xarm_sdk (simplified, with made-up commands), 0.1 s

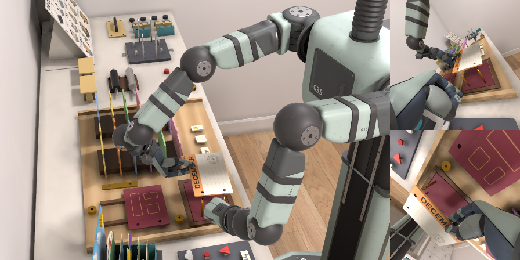R 410 -190 112, -93 36 -7, 4 -9 -100, 0, tips 13 33 104, 20 45 106, 5 44 105, -8 36 47. L 423 13 101, -21 -32 -92, -30 92 -25, 0, tips 18 -37 68, 14 -41 105, 5 -36 63, -8 -34 56. Base. Camera 905 812 1087, -36 -71 -60, -89 45 1
right.set_servo_cartesian([410.3, -190.1, 112.4, -94.0, 3.8, 68.6])
right.set_gripper_position(0)
right.move_thumb(12.7, 32.6, 104.4)
right.move_index(19.7, 44.8, 105.9)
right.move_middle(4.8, 44.4, 104.9)
right.move_ring(-8.3, 36.2, 47.1)
left.set_servo_cartesian([422.9, 12.7, 101.0, -165.0, -17.0, -166.4])
left.set_gripper_position(0)
left.move_thumb(17.9, -37.1, 67.8)
left.move_index(14.3, -40.6, 104.7)
left.move_middle(5.3, -36.3, 62.8)
left.move_ring(-8.2, -33.9, 56.1)
base.move(0.0, 0.0, 0.0)

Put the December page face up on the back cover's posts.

right.set_servo_cartesian([411.4, -190.0, 111.4, -94.4, 3.8, 68.6])
right.move_thumb(14.6, 45.6, 99.4)
right.move_index(18.5, 38.7, 103.1)
right.move_middle(4.5, 39.2, 102.5)
left.set_servo_cartesian([423.1, 12.8, 100.8, -165.1, -17.0, -166.4])
left.move_thumb(18.6, -37.0, 68.2)
left.move_index(13.7, -40.3, 104.7)
left.move_middle(5.4, -36.1, 63.2)
left.move_ring(-8.0, -34.1, 55.6)
